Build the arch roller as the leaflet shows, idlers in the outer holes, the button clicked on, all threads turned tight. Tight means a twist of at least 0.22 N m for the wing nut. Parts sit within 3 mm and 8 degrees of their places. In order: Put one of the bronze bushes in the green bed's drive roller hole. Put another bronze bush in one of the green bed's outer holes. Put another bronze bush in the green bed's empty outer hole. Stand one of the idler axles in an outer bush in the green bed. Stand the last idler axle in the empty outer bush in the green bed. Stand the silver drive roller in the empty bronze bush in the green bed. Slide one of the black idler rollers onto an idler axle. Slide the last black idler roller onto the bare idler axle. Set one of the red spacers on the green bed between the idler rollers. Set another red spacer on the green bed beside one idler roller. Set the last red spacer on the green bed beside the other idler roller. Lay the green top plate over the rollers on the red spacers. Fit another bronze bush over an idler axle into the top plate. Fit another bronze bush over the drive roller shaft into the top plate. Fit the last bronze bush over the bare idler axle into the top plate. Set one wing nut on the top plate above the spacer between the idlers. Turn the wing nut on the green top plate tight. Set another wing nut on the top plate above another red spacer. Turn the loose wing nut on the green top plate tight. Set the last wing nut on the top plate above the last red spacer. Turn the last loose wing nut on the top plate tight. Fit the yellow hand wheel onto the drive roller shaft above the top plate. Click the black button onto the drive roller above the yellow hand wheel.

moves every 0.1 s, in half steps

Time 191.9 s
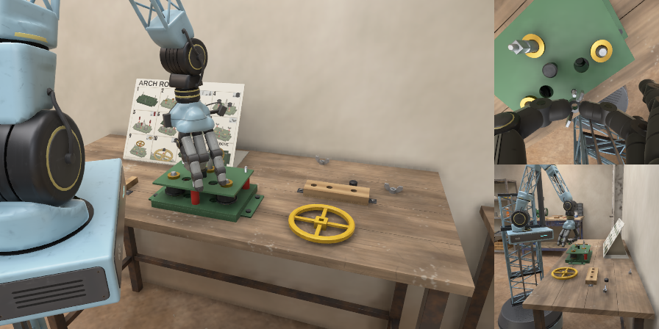C523 R464593464502600497550497413010t500480658i530596676m500513661r470596675e424428413

R500500500501500498500e511498493
R497506501506500494500
R498512499510500490500
R498516496512500486500
R497518498513500485500
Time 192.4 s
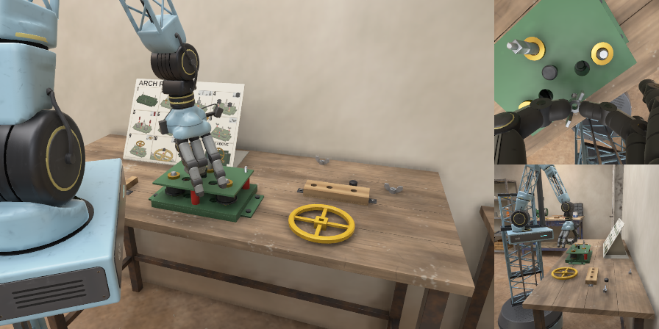C523 R464596464510599504550499413010t500480658i530596676m500513661r470596675e424428412

R495516497512500486500
R497514498509500489500
R498510499
R500512500502500497500
R500514500
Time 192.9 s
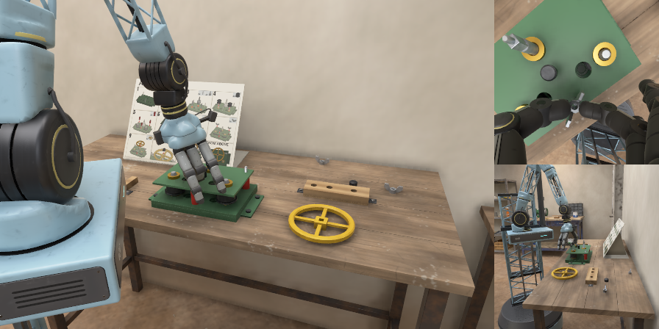C523 R464600464517598510550500413010t500480658i530596676m500513660r470596675e421429414

R500514500
R500514500
R500512500
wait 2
Rt500506497i500499500m500490495
R499500502t500501499i500499500m500498499
Rt500499500i500501500m500501500
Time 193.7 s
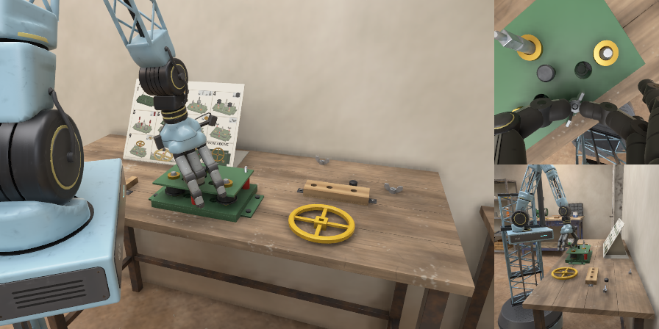C523 R464602464517598510550500413010t500481658i530595676m500514661r470596675e421430417

R500498500i500501500
Rt500498500m500501500
R501498498t500498500m500502500
R501496498498500503500t500496500i500513493m500506500r500513493
R504494498496500507500t500493500i500520488m500509500r500520488
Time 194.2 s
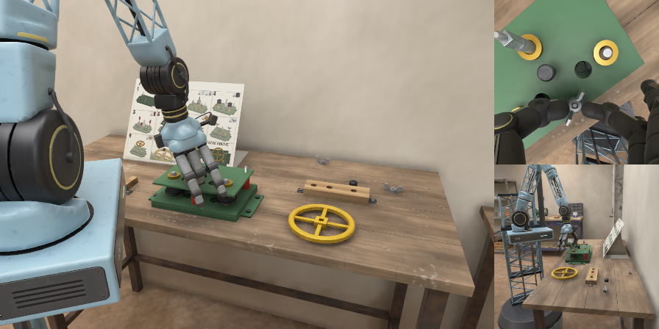C523 R464601464515598509550500413017t500478658i530602673m500518661r470601673e422429416

R505492496495500509500t500490501i500520487m500511500r500518490
R505492496494500510500t500489500i500514490m500511500r500514491
R503492495494500510500t500488501i500511491m500511499r500510493
R505492496494500510500t500488506i500508494m500512503r500508493
R505492496494500510500t500488512m500512509r500506495
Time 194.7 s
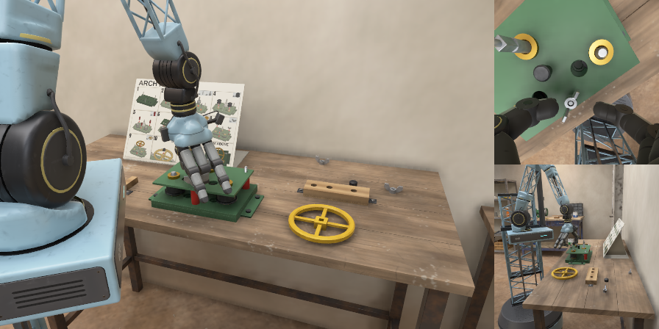C523 R465599463506600504550500413049t500462661i530623658m500534662r470622659e427429414

R503494495495500509500t500488516m500511513
R504496493496500507500t500489513i500501499m500506513
R504496493496500507500t500494507m500506509
R506496494497500505500
R506498494498500503500
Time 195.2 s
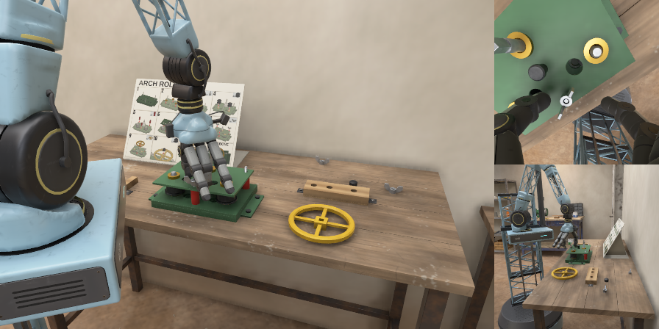C523 R466598461501600501550500413073t500450676i530625657m500546677r470625657e431429413

R502500492t500501500
R501500494
R503500495
R503500495
hold
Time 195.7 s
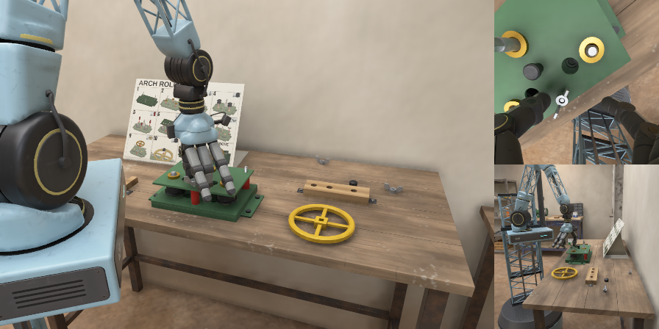C523 R466598460500600500550500413073t500450676i530625657m500547678r470625657e431429413

R504498498
R514498504
R529500505
R546502492
R552500470
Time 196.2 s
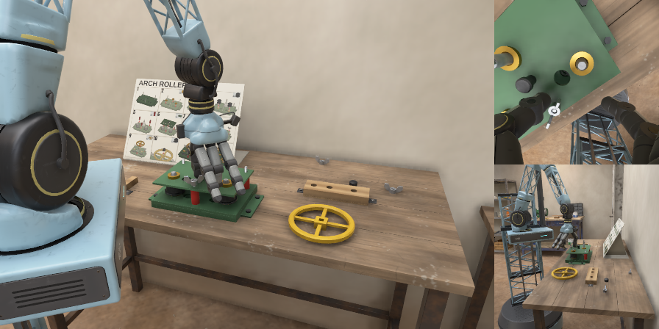C523 R473598459500600500550500413073t500450676i530625657m500547678r470625657e434429414

R533498447
R501500434
R463500444t500502499
R438500471t500503499
R432500509
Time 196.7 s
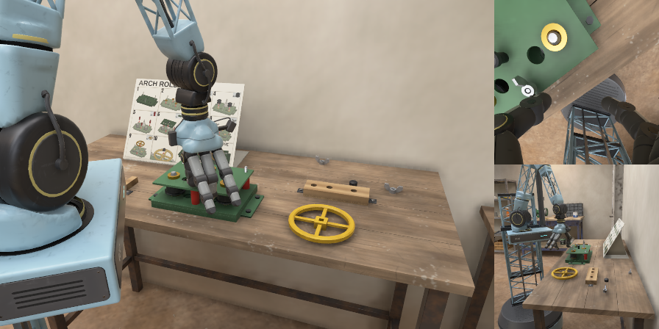C523 R470598447500600501549501413072t500451676i530625657m500547678r470625657e433427406

R447502543
R482502563
R516502567t500498500
R550500545
R568500514t500497501
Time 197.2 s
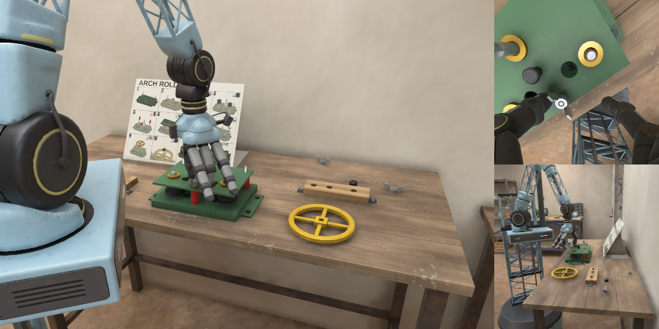C523 R469599460500600500550500413071t500452675i530625657m500547678r470625657e432429414

R562498473
R541498445
R502500432
R469502438
R442500469t500502500
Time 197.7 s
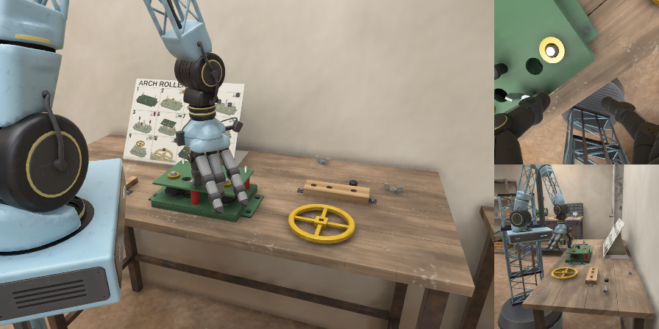C523 R472599447500600501549501413074t500450676i530625657m500547678r470625657e435428408

R432500502t500502500
R446500541
R473502563
R513502565
R544500551
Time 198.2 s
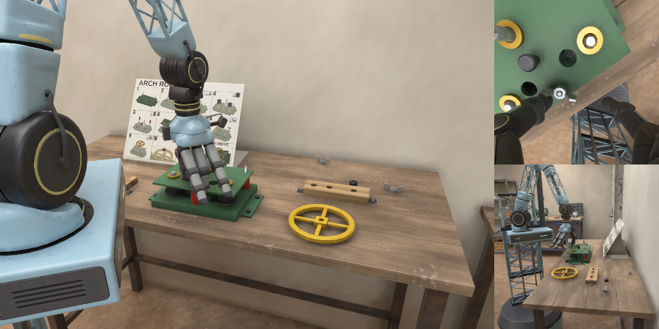C523 R465599459500600500550500413071t500453676i530625657m500547678r470625657e431428412

R564500517t500498499
R567500481
R543500449
R511500433
R471500439t500502500
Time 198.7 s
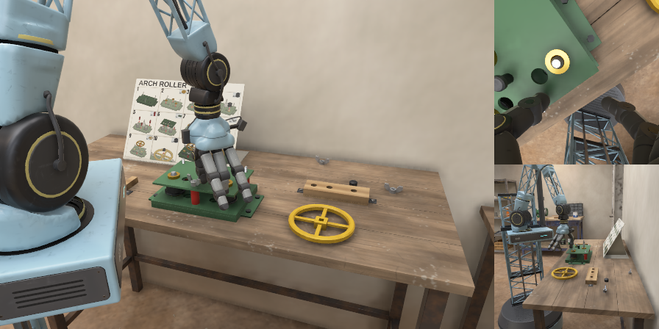C523 R475599450500600501550501413074t500449675i530625657m500547678r470625657e437429411

R444500461t500503500
R434500499
R441500533
R470502559
R505500568t500499501
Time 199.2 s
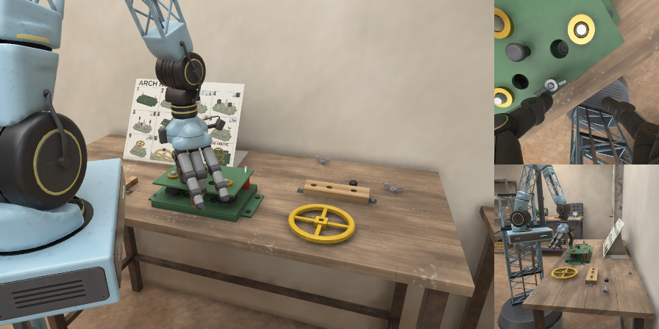C523 R463599455501600500550500413070t500453675i530625657m500547678r470625657e430427409

R543500553t500498501
R565500524
R565500484t500498500
R549500452
R513500434
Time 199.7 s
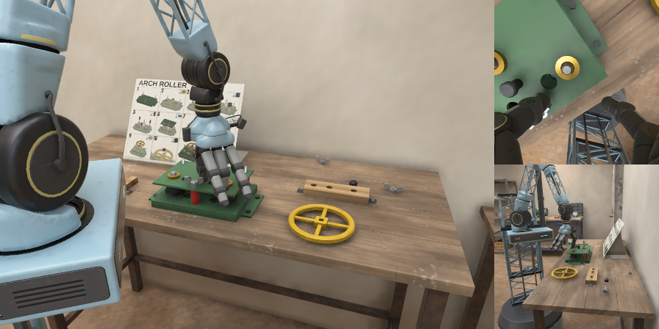C523 R476599454500600500550500413074t500449676i530625657m500547678r470625657e437430413

R480500435t500502500
R447500460
R432500493t500503500
R441502530
R462502557
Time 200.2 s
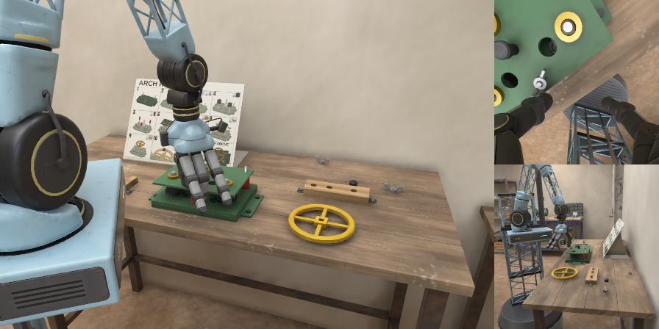C523 R464599451501600500550500413070t500453676i530625657m500547678r470625657e432427408

R503500567
R538500559t500498500
R562500524
R569500493t500498500
R550498466t500499500
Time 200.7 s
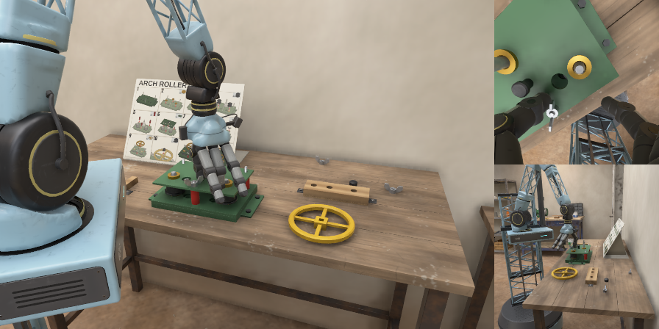C523 R475599459500600500550500413073t500450676i530625657m500547678r470625657e435430415

R524500454
R501500454
R492500463t500503500
R485500470t500506500
R482500476t500509500
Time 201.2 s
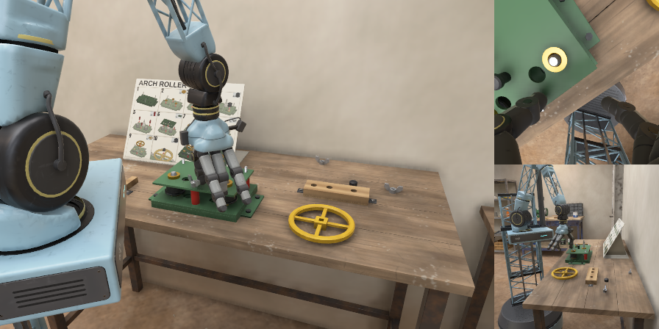C523 R475599450500600501549500413078t500445676i530625657m500547678r470625657e436428410

R482500480t500510499
R485502487t500510499
R486502488t500511499
Rt500511499
hold
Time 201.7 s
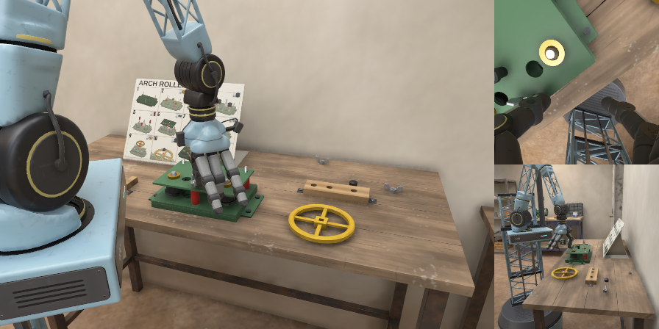C523 R474599449501600501548500412073t500451676i530625657m500547678r470625657e436428409

Rt500509499
R493500492t500506497m500498497
R501500498t500506492m500494492
R509498508t500507487m500491487
R512490516t500508485m500490486
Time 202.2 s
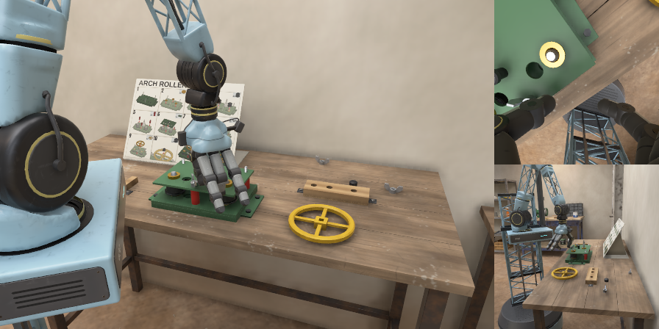C523 R475599450500600500549500413055t500460667i530625657m500538668r470625657e436428409

R511480518t500509489m500490490
R509470512m500490495
R513464505500496500500t500504497m500497498
R540474511500488500500t500503499m500497499
R571488521500476500500t500503501m500498500
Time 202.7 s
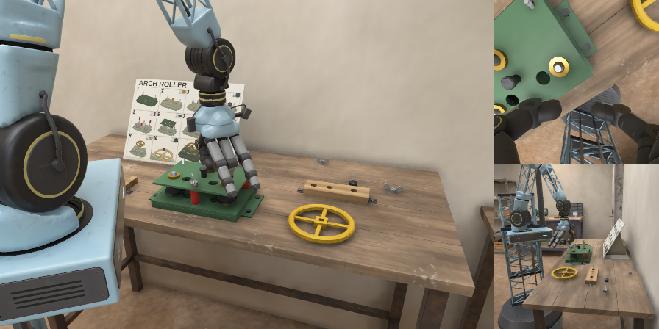C523 R481592453500600500555500416037t500469656i530625657m500529660r470625657e435427406

R602504527498464499500t500494506i500499501m500495499
R619510530498454499500t500504499i500494505m500487495r500497503
R627516532500446500500t500502499i500499500m500498499r500500499
R631518534500442500500t500504498i500501499m500502501r500500499
R629518533501438498500m500506503r500502498
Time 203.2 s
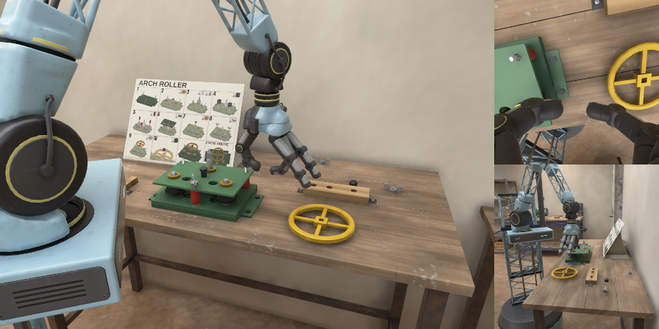C523 R513595462500600499587500450030t500470658i530623658m500524659r470623658e454435416

R628518535501434498500
R629518533501432498500
R629520533501430498500
R629518533501430498500
R629518533501430498500
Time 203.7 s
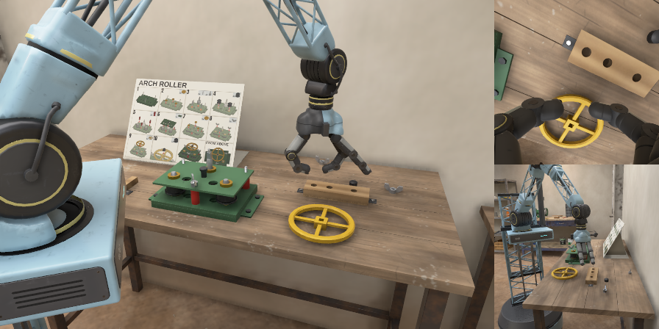C523 R547600471500600499599500512032t500471658i530625657m500526660r470625657e479449420

R628520535501430498500
R628520535501432498500
R628518535501436498500
R629518533501438498500
R626520534501444498500
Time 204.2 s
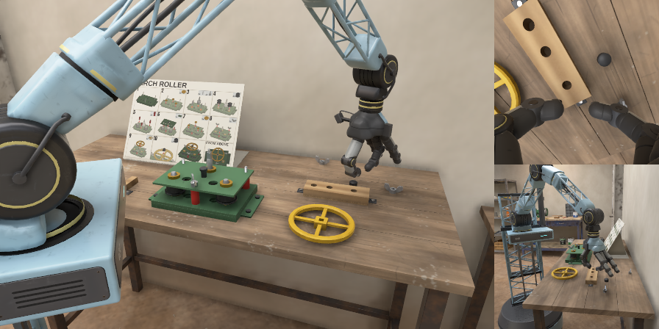C523 R581606480499600499575501566032t500471658i530625657m500526660r470625657e503469420

R618522532501450498500
R601522529501460498500
R582522522501470498500
R559522518502480497500
R539522513502488497500
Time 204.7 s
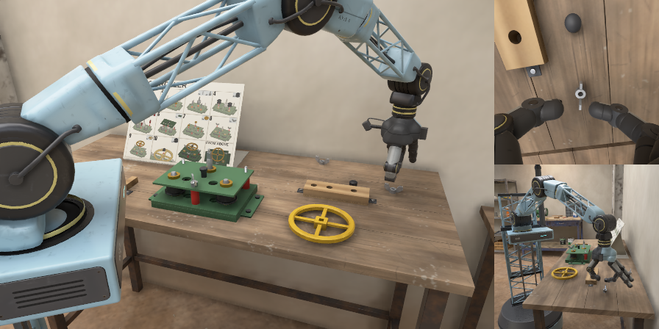C523 R604612486500600500552501585032t500471658i530625657m500526660r470625657e519493422

R518516508
R505512503
R500508500
hold
hold
hold
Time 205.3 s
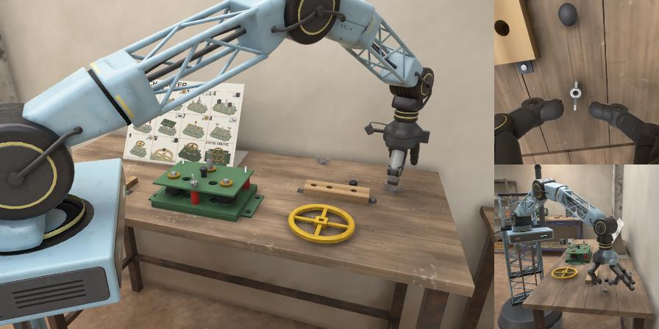C523 R605614486501600500551500586032t500471658i530625657m500526660r470625657e520497423

R496514502
R494528503
R496536502
R500530500
R500522500
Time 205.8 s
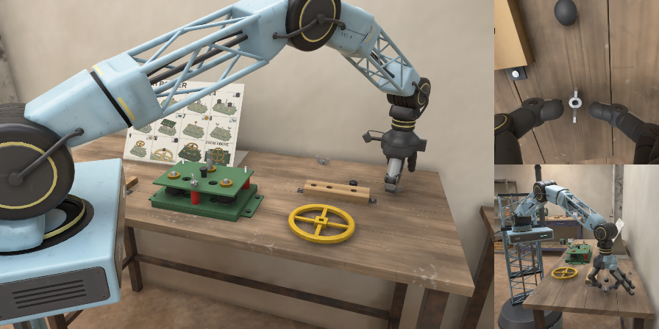C523 R604620487500600500551500586032t500471658i530625657m500526660r470625657e521500424

R498514499
R500506500
R500502500
hold
hold
Rt500503500m500498500
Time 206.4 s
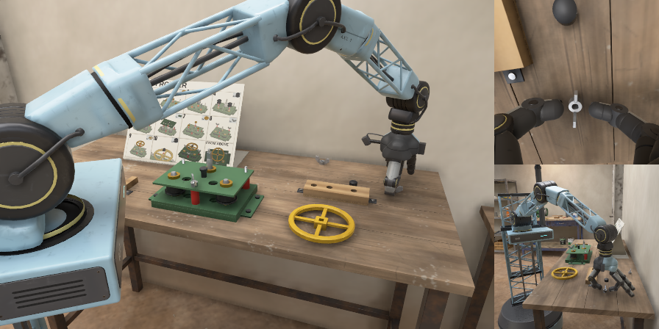C523 R604622487501600500551500586032t500471658i530625657m500526660r470625657e521501424

Rt500506500m500495500
hold
Rm500495500
Rt500503500m500495500
Rm500495500
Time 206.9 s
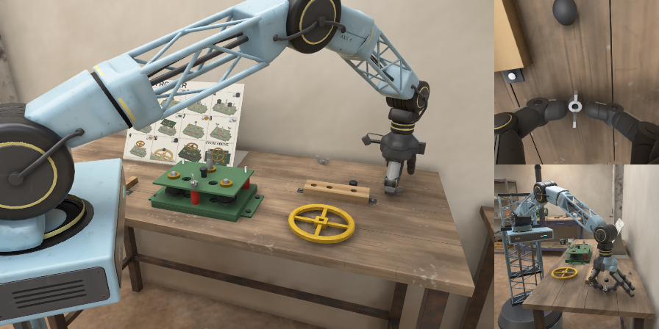C523 R604622487501600500551500586020t500477658i530625657m500520660r470625657e521501424

Rt500503500m500495500
Rt500504500m500495500
Rt500504500m500495500
Rt500504500m500495500
Rt500500499m500499499
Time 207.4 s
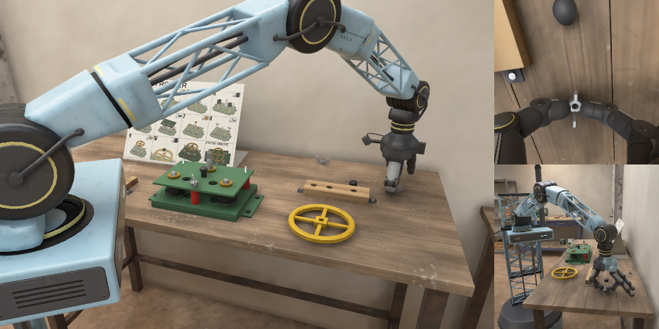C523 R604622487501600500551500586011t500480659i530625657m500515661r470625657e521501424

Rt500503497i500497503m500494496r500497503
Rt500506496i500493506m500489493r500493506
Rt500508495i500493506m500486492r500493506
Ri500492506r500492506
Rt500510495i500492506m500485492r500492506
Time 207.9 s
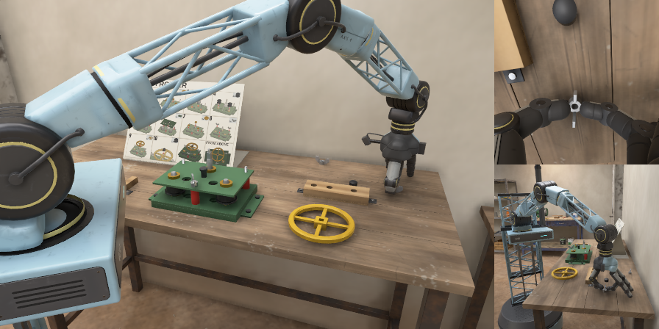C523 R604622487501600500551500586011t500480658i530618663m500514660r470618663e521501424

Ri500492506r500492506
Ri500492505r500492505
Ri500492505r500492505
Ri500492505r500492505
Ri500492505r500492505
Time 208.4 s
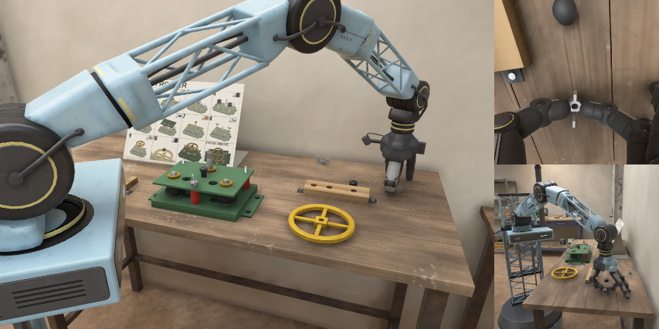C523 R604622487501600500551500586011t500480658i530606671m500514660r470605671e521501424

Ri500492504r500492504
hold
R499504497499500502500
Ri500494503r500495502
Ri500493503r500494503
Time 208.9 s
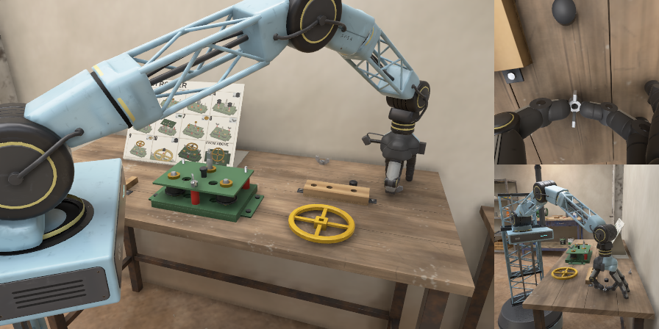C523 R604622487501600501551498586011t500480659i530601673m500514660r470600674e521500424

hold
R498498499
R499492497
R489482498
R475474499
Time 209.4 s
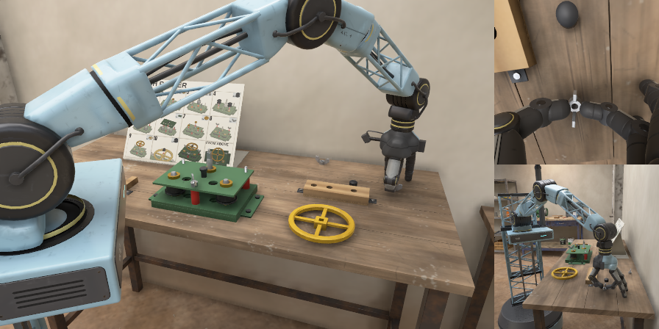C523 R603620487500600501551499586011t500480659i530595676m500514660r470595676e521499424

R451468501
R427466502
R404464502
R386462501
R377462500499498502500e441410486
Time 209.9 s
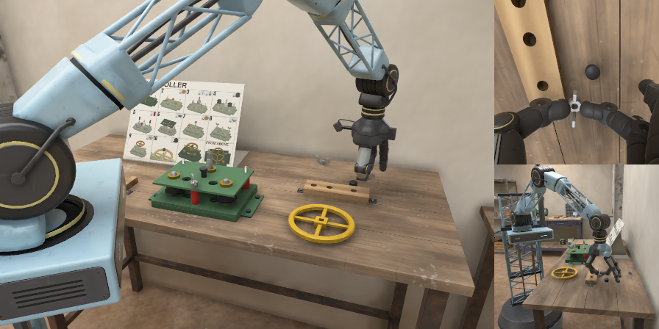C523 R580611487501600500551499586011t500480659i530595676m500514660r470595676e510479422

R374464501
R372466502
R369464503
R370464501
R372464502
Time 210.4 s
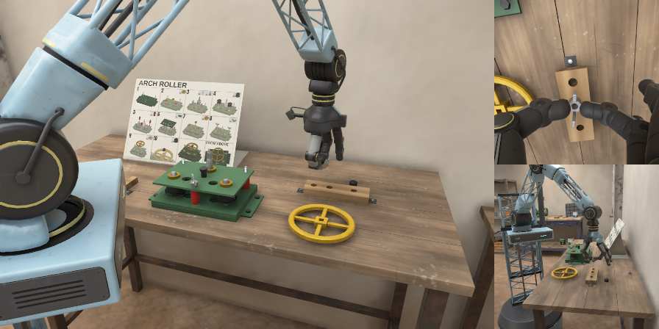C523 R549602487501600500551499586011t500480659i530595676m500514660r470595676e491458420

R372464502499498502500
R372464502
R374466501
R379470501
R390474503
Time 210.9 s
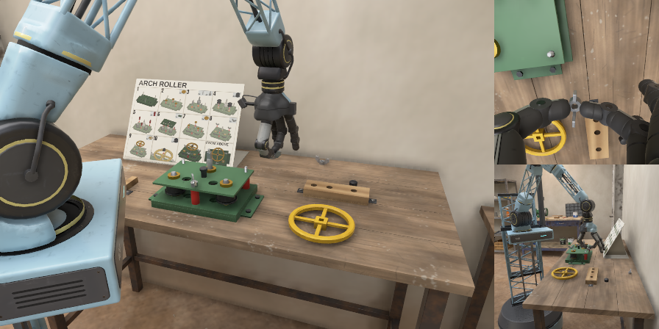C523 R513593487501600500550499587011t500480659i530595676m500514660r470595676e472443417

R407480501
R428490500
R447502499
R469508501
R486512501
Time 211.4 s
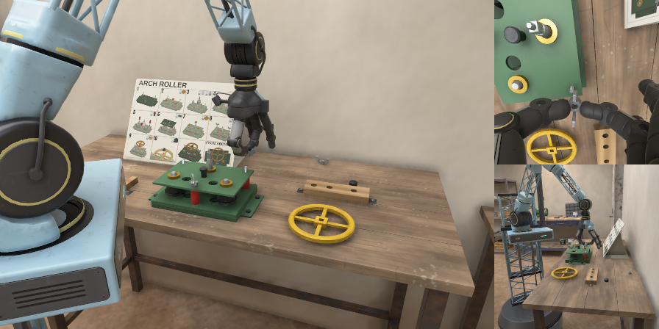C523 R498592488501600500550500587011t500480659i530595676m500514660r470595676e462438416

R497510501
hold
hold
hold
hold
R498514496498500503500
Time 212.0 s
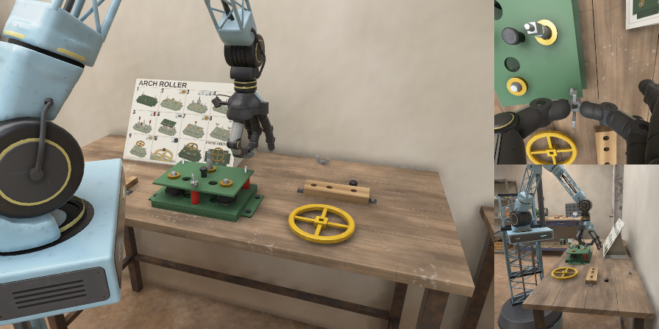C523 R498593488500600500550500587011t500480659i530595676m500514660r470595676e463439417

R495526493497500505500
R496530495495500504500
R497524498496500502500
R498518499
R501516498499500502500
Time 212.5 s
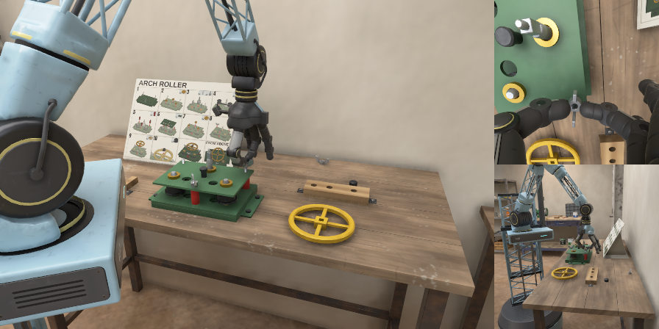C523 R497600487497600497550504587011t500480659i530595676m500514660r470595676e467442421

R501516498
R500514500
R500508500
hold
hold
Rt500505497m500493497
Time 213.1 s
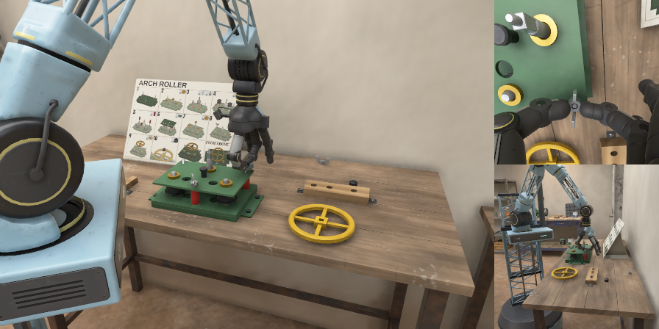C523 R497602486496600496550505587011t500480659i530595676m500514660r470595676e468444422

R499498502t500501500m500499500
Rt500499500m500501500
R499496502
R500496500t500498500m500502500
Rm500502500
R502496501501500498500t500495500i500505498m500506500r500505497
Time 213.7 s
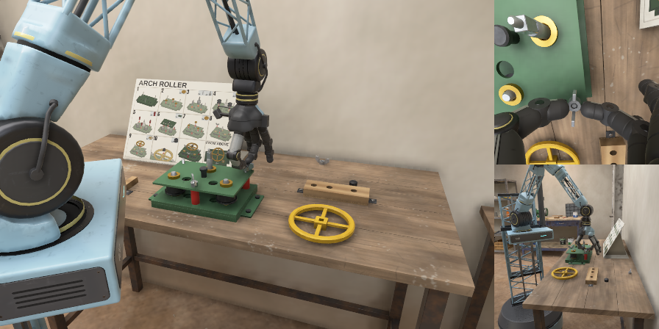C523 R497602487497600496550505587015t500478659i530595676m500516660r470595676e468443422

R502494501t500493499i500517491m500509500r500517491
R502494501503500499500t500491499i500520489m500512500r500520488
R503494502503500499500t500489501i500519488m500512500r500516490
R504494505502500497500t500489502i500514489m500512500r500514490
R503492506502500497500t500488508i500510492m500512506r500511492
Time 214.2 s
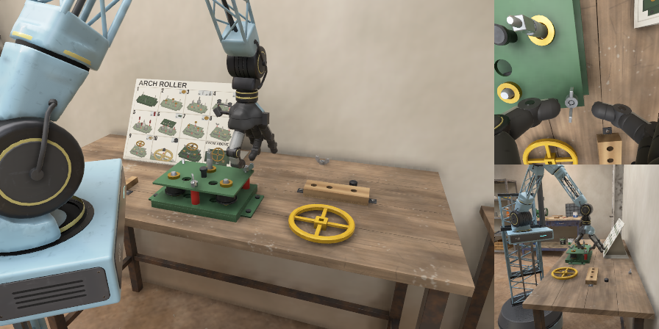C523 R498600488499600498550502587043t500465660i530619661m500532661r470619662e467442421

R501494505t500489512m500512511
R504494505503500499500t500488515m500510514r500503497
R504496505t500491511i500501499m500508512r500502498
R502496504501500498500t500495506r500503497
R502498504501500498500r500505496
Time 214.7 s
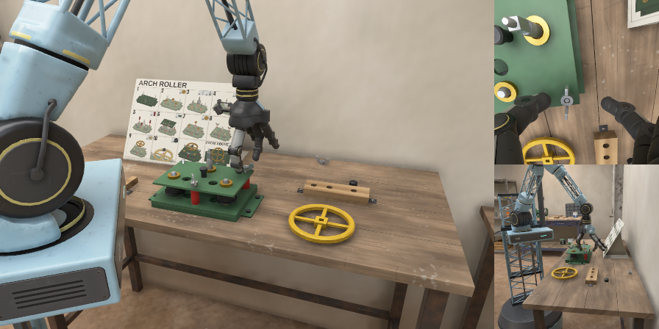C523 R499599489500600500550500587073t500450676i530623658m500546678r470622660e466442420

R504498505
R505498503i500502498r500503497
R504500505
R502500504
R502500504i500503497
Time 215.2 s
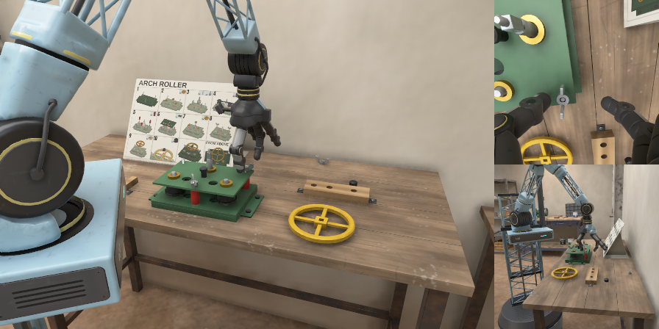C523 R500599490500600500550500587072t500451676i530622659m500546678r470625656e466442421

hold
R501500503
R490500510
R481500521
R482498543
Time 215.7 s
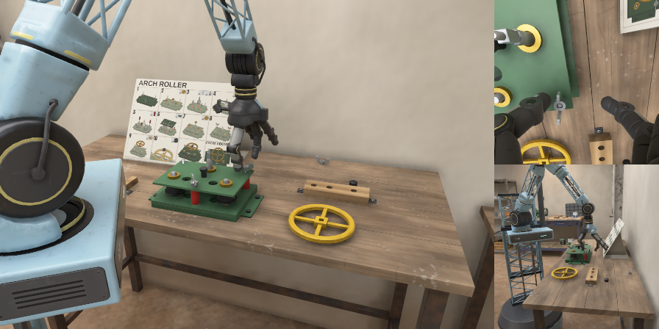C523 R497599494500600500550500587072t500451676i530622659m500546678r470625656e466443422

R497498561
R529500554
R554500534
R567500497t500502500
R558500464t500503500
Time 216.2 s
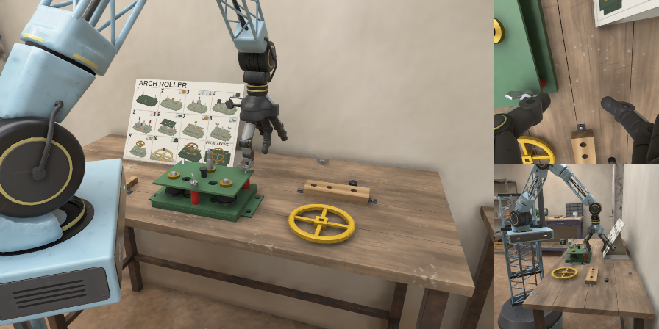C523 R507599502500600500550500587073t500450676i530622659m500546678r470625656e471448428

R529500438
R493500431
R458500448
R435500476
R435502513t500498501
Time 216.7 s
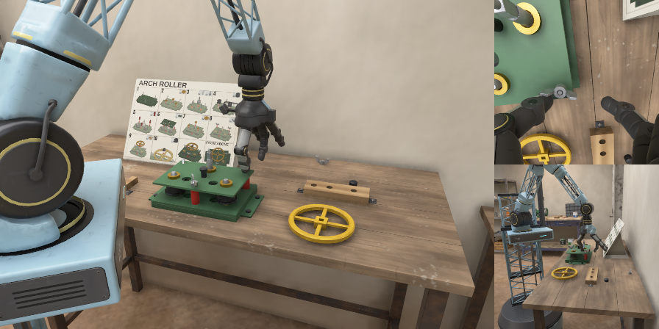C523 R501599490500600500550500587069t500454676i530622659m500546678r470625656e468443421

R451500545t500497501
R484502563
R517500566
R549500542
R567500511
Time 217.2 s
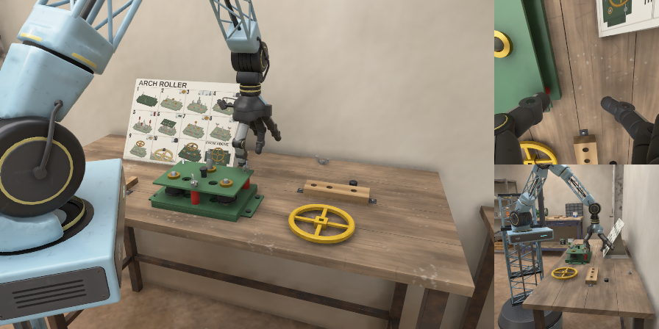C523 R503599503500600499550501587074t500449677i530622659m500546678r470625656e468447428

R563500472t500502499
R541500445t500503499
R502500432
R469500438
R442500469
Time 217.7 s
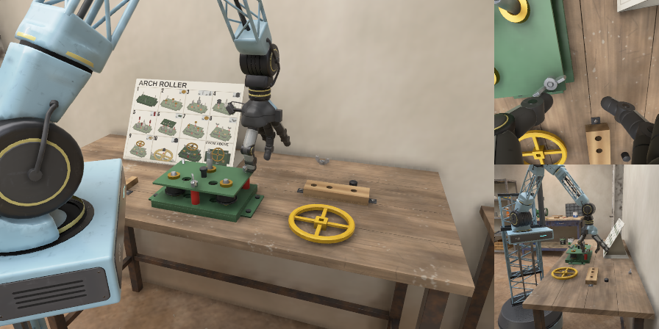C523 R507599491500600500550500587069t500453675i530622659m500546678r470625656e470444421

R433500500t500498500
R446500538
R469500561t500497500
R509500565
R543500553
